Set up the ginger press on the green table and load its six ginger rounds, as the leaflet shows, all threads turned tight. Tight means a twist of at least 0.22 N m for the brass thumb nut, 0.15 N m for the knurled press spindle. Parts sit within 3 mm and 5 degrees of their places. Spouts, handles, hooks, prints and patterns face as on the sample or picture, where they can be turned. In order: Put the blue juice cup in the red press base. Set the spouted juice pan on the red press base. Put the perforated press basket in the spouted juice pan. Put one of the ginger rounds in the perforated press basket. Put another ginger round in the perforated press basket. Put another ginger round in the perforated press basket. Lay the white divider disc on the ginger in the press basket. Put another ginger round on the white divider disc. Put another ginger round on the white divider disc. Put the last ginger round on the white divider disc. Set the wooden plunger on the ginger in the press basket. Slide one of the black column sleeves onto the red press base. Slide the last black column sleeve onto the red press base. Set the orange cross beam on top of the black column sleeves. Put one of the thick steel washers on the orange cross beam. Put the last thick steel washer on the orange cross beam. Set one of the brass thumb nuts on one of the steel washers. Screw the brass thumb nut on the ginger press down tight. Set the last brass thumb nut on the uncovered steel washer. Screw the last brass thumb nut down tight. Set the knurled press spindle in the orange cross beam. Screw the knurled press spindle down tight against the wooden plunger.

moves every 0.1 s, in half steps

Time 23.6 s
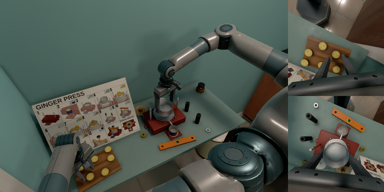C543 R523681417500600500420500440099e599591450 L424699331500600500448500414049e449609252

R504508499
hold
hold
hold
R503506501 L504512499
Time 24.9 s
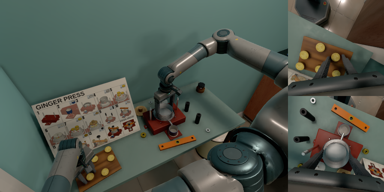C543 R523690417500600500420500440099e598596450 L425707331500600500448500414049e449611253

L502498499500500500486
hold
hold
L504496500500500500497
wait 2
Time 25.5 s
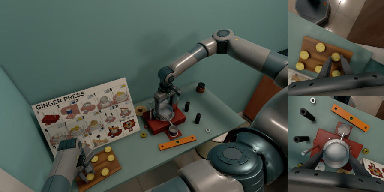C543 R523690417500600500420500440099e598596450 L425707331500600500448500414035e449611253

R504498499500500500510 L502498499500500500496
L502498499500500500509
hold
hold
L508484503
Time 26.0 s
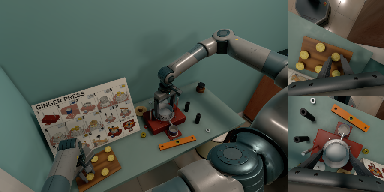C543 R523690417500600500420500440109e598596450 L425707331500600500448500414036e449611254

L517462510498504501500
R503482501 L537450528498508501500
R504456500 L566454553500512500500
R508436520 L590462574500514500500
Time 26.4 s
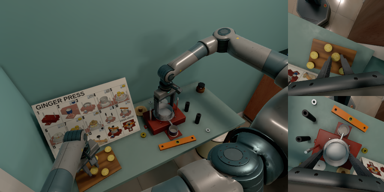C543 R523685418500600500420500440109e599595450 L432699337500600500444500417036e448611255

R517436554e531462513 L602468582500516500500
R527450588e547468522 L604470583500516500500e481512570
R534464611 L604470583500516500500
R544474620 L604470583500516500500
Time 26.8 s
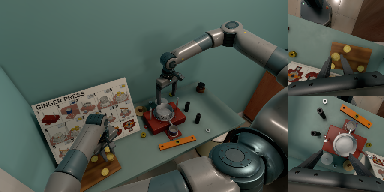C543 R528677434500600500420500440109e607589454 L450694352499600500436499423036e445613267

R555480618 L604470583499516498500
R573480609 L602470584501516497500
R590480596 L602470582502516499500
R603480580 L603472582500516500500e496508615
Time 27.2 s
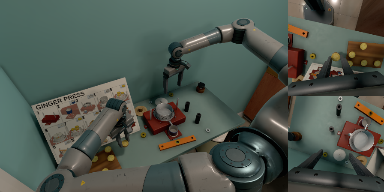C543 R541674453500600499420499440109e622588459 L469689367500600500429500430036e444616284

R612480565e605490521 L603470582500516500500
R609486551e598488515 L604470583500516500500
R596494541 L604470583502516499500
R574510529 L602472584502516499500
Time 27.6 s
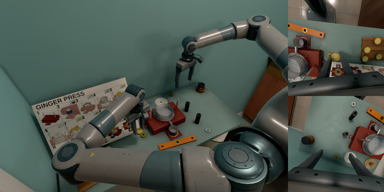C543 R560672462499600500420499440109e642586462 L487684382500600500422500437036e445616306

R549522519 L602472582499516498500
R525528509 L600472583499516498500
R510522503 L600470583500518500500
L601472580502516499500
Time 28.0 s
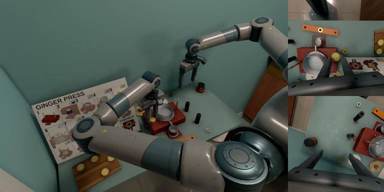C543 R564676464500600499420500440109e647589462 L506680397500600499416500446036e452616329

L600472579502516499500
L591476571502516499500
L579484563502516499500
R501498497 L560500547502514499500
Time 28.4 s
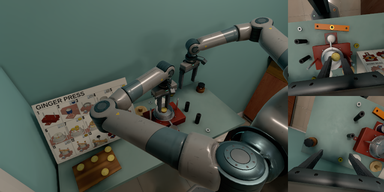C543 R564676464500600500420500440109e647589462 L522676410500600500411500455036e462615348

L540520529502510499500
L520526513500506500500
L508520503
L502510499
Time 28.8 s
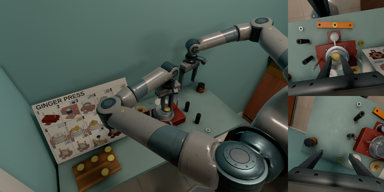C543 R564677464500600500420500440109e647589462 L526680414500600499409500458036e466617354

hold
hold
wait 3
R499498496 L499498496
R498498494 L498498494
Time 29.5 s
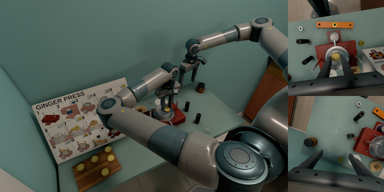C543 R564677464500600500420500440109e647589462 L525681414500600500409500458036e466618353

hold
hold
hold
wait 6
L500506496
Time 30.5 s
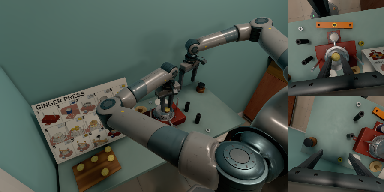C543 R564677464500600500420500440109e647589462 L525680413500600500409500458036e466618353

L499518496
L499546496
L499570496
L500568496503500501500
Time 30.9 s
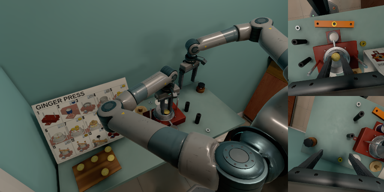C543 R564677464500600500420500440109e647589462 L525688413500600499409500458036e466622352

L501546497503500501500
L501522497
L501510497
hold
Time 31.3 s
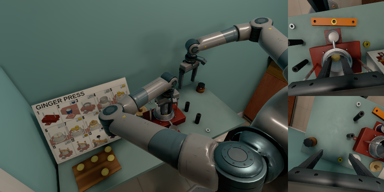C543 R564677464500600500420500440109e647589462 L525694413500600500409500458036e466626351

L499500498500500500510
L499498498500500500504
hold
hold
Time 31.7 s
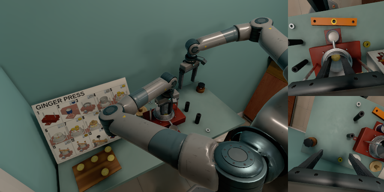C543 R564677464500600500420500440109e647589462 L525694413500600500409500458040e466626351

L501492497
L501470497
L499442496
L494412491500498500500
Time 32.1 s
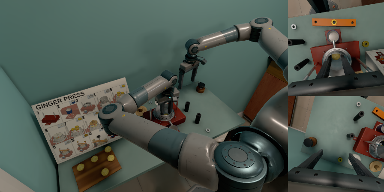C543 R564677464500600500420500440109e647589462 L525690413500600500409500458040e466623352

L486398482500494500500
L462418459500490500500
L437454433500488500500
L416492413500486500500
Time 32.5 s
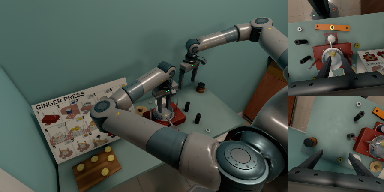C543 R564677464500600500420499440109e647589462 L519676407500600501411500453040e460615346

L409510407500484500509
L408520405497484499500
L411522406497484499500
L412522408498484501500
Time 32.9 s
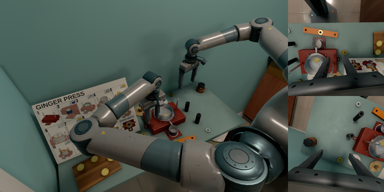C543 R564676464500600500420500440109e647589462 L502679391500600500416500445049e450616324

L413522410500484500500
R501498497 L414522407500486500500
L411520406500486500500
L411522406498486501500e488490373
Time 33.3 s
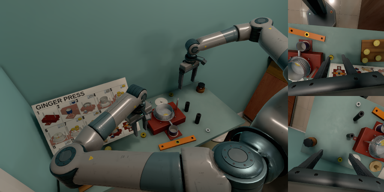C543 R564676464500600500420500440109e647589462 L486683375501600501422501437049e444616300

L412522408498484501500e495486379
L413522410498484501500e501484383
L413520410501484502500e508486385
L413520410501484502500e513482392
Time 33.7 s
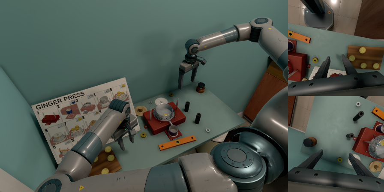C543 R563677464500600500420500440109e647589462 L469687358500600500428500430049e444613277

L414520409501484502500
L415520411498484501500
L418520414498484501500
L430524427500484500500
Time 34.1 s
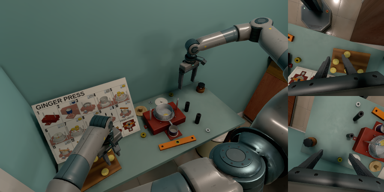C543 R563676463500600500420500440109e647589462 L453691343500600500436500423049e447610259

L443530439500486500500
L463534461501490502500
L480536478499492503500
L494526491
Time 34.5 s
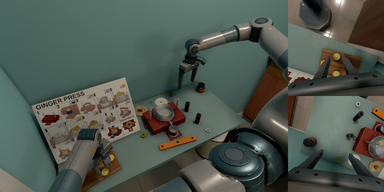C543 R563676463500600500420500440109e647589462 L445697334500600500442500419049e449609252

L501514497
L502504499
hold
hold
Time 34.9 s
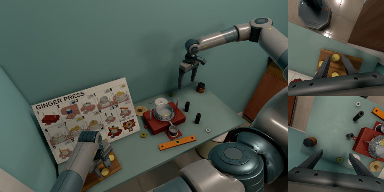C543 R563676464500600500420500440109e647589462 L444700334500600500442500418049e449610252

hold
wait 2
L505496502
hold
L505496502
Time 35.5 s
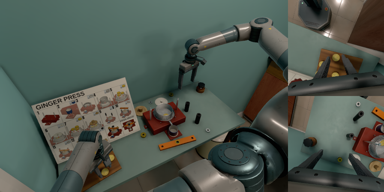C543 R563676464500600500420500440109e647589462 L444700334500600500442500418049e449610252

hold
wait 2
L504514500
L504528500
L504536500
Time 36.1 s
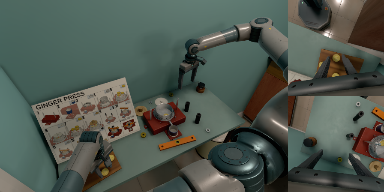C543 R563676463500600500420500440109e647589462 L445702335500600500442500418049e449611253

L502530499
L502520499
L503510497
L504504499
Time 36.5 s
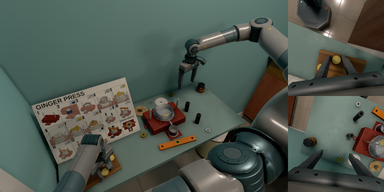C543 R563676464500600500420500440109e647589462 L445707335500600500442500418049e449612254

hold
hold
L502496499500500500486
hold
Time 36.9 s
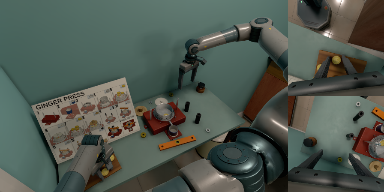C543 R563676464500600500420500440109e647589462 L445707334500600500442500418036e449612254

hold
L504498499500500500497
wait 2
L504492500500500500496
L504468500500498500509
L507440506500496500500
